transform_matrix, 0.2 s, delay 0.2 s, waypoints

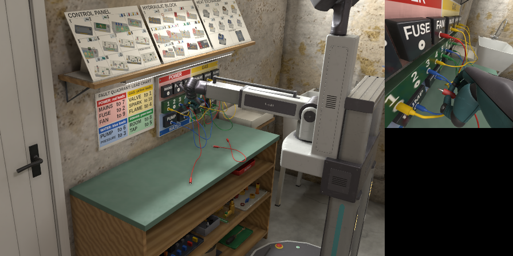R 787 -52 233, 46 5 -89, -9 -99 -10, 0, tips 19 36 104, 19 58 104, 7 32 70, -8 29 64, -17 31 57. Base. Camera -420 1893 1027, 48 -80 -37, -85 -52 2
matrix: 0.883 -0.092 0.460 0.787 -0.127 -0.991 0.045 -0.052 0.452 -0.098 -0.887 0.233; gripper: 0.000; thumb: 0.019 0.036 0.104; index: 0.019 0.058 0.104; middle: 0.007 0.032 0.070; ring: -0.008 0.029 0.064; little: -0.017 0.031 0.057
base: 0.000 0.000 0.000

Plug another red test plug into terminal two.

matrix: 0.881 -0.092 0.465 0.831 -0.126 -0.991 0.043 -0.055 0.457 -0.096 -0.884 0.218; thumb: 0.018 0.042 0.101; index: 0.020 0.051 0.100; ring: -0.008 0.029 0.063; little: -0.016 0.031 0.058
base: 0.000 -0.001 0.000
